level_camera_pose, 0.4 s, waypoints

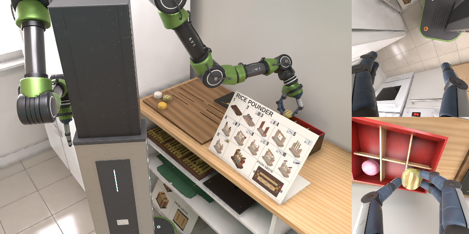R 508 843 1283, 1 100 -3, -77 3 63, 35, tips 0 -25 145, 12 27 147, -12 26 147. L -488 864 1194, -3 97 25, 12 25 -96, 126, tips 0 75 145, 12 -74 147, -12 -74 147. Base. Camera 987, -1 56 83, 100 2 0
R627711571501600497423503563035t500500500i500500500m500500500 L378716549497597525512525404126t500500500i500500500m500500500 B500500500

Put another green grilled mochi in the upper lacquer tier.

R639715563503600495433506574020t500505499i500496499m500496499
